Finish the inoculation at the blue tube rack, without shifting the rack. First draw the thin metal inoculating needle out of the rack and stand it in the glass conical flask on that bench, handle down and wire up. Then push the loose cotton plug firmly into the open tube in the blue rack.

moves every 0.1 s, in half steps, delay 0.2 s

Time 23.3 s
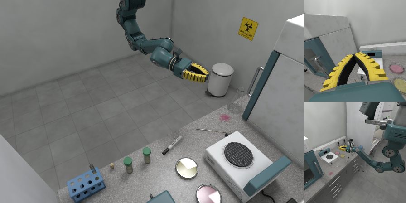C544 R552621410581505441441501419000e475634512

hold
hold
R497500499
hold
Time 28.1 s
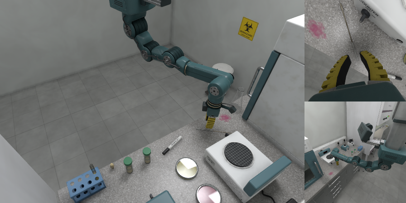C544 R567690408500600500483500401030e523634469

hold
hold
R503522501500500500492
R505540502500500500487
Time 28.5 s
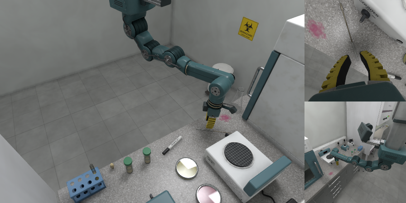C544 R567690407500600500483500401030e524633469

R504544505
R503540503497500499497
R501536502
R500528500
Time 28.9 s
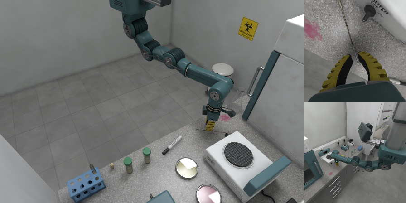C544 R568698408500600500483500401017e525635469

R501516497
R500504500
Re500518500
Re499518498
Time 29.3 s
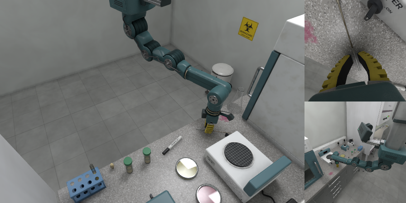C544 R568703408500600499483499401017e525638469

hold
hold
hold
R500502500
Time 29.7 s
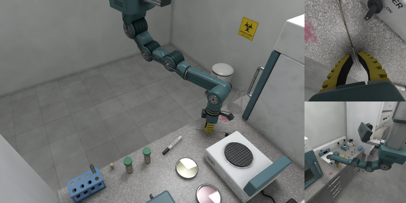C544 R568703408500600499483499401017e525640469

hold
R500504500
hold
R500502500e500508500
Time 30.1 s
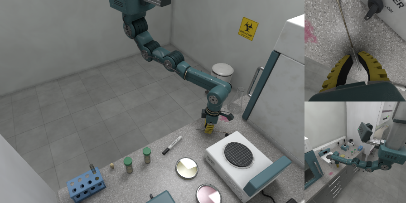C544 R568703408500600499483499401017e525640469

R500502500
R500504500
hold
R500502500
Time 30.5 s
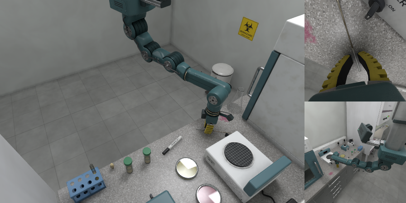C544 R568704408500600499483499401017e524641469

R500504500
R500504500
R500502500
R500504500
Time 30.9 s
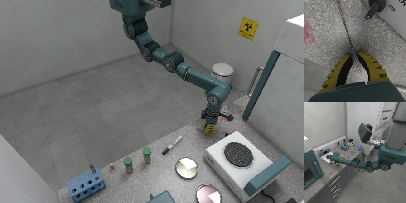C544 R568705408500600499483499401017e525641469

hold
R500504500
hold
Re501514497
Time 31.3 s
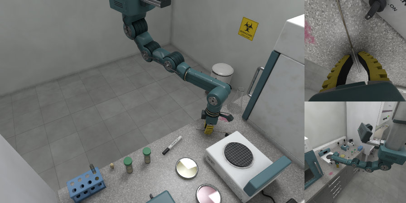C544 R568705408500600499483499401017e525641469

Re501514497
hold
hold
R500504500500500500492
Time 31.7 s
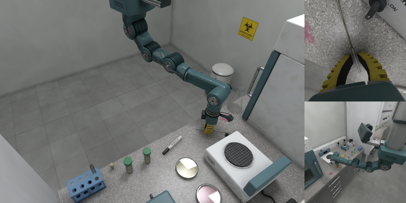C544 R568705408500600499483499401017e525642469

R500504500500500500492
R500506500500500500492
R499504498500500500497
hold
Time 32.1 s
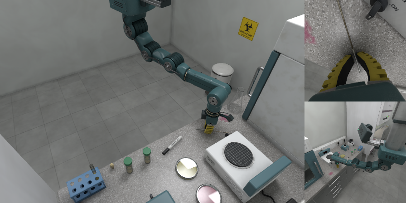C544 R568705408500600500483500401010e525642469

hold
R499502498500498500500
R497502492500486500500
R495502487500474500500
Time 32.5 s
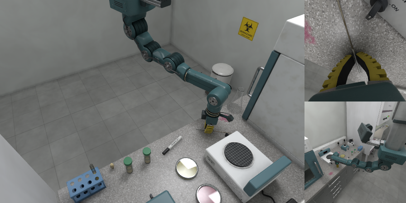C544 R568705408500600500484500401006e525642469

R494502483500470500500
R496502484500468500500
R496502489500474500500
R499502496500488500500
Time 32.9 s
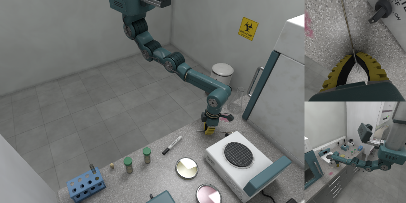C544 R568705406500600500503500400005e525640467

hold
R501502502
R500500500500496500500
R499500498500486500500
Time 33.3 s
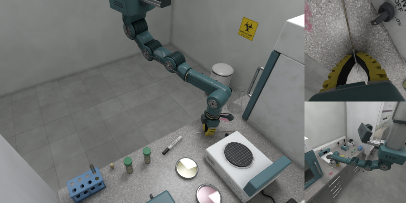C544 R567705405500600500511500401005e526639466

R499500498500476500500
R499500498500470500500
R499500498500470500500
R499500498500470500500
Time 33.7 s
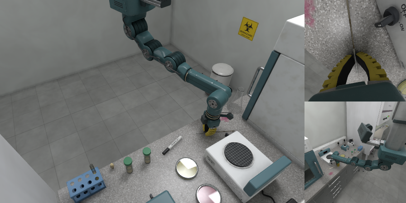C544 R567705404500600500524500403006e526639466

R499500498500470500500
R500502500500470500500
R500502500500470500500
R500502500500470500500
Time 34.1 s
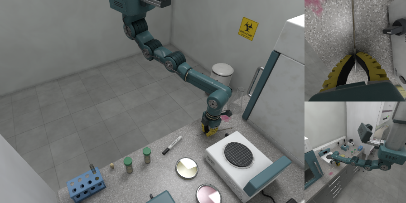C544 R567705404500600500546500411006e526638465

R498502501500470500500
R499504503500470500500
R499504503500470500500
R499506503500468500500
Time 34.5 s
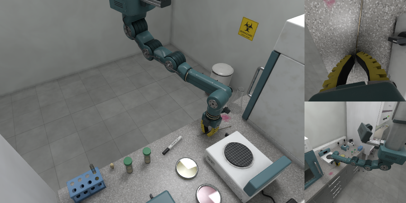C544 R567705404500600500565500424007e526638465

R499506503500468500500
R495506504500470500500
R493508505500470500500
R491508505501470502500
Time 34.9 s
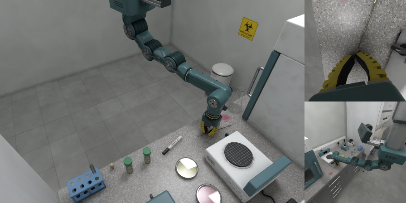C544 R567704404500600500581500441007e526639466

R490510508503470501500
R488510509503470501500
R488510509501470502500e492520507
R489508506501472502500e491518505
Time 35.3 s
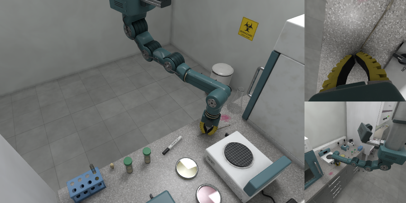C544 R566704404501600500592499462004e524640466

R491508505501476502500
R493508505
hold
R495508504503500501500
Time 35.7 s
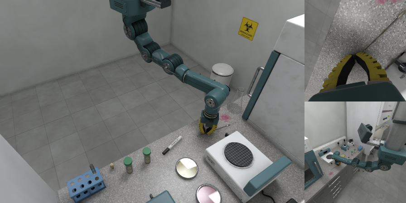C544 R565704405501600499598499480004e523643467

hold
hold
R497498503
R498490505501504502505
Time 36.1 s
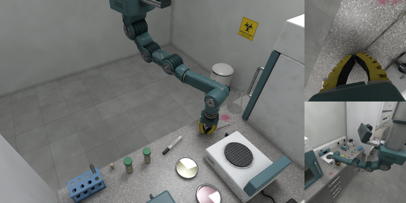C544 R565704405501600500598499481004e523643467

R503488501500518500500
R506492500500532500500
R506496500500542500500
R509498501500548500500
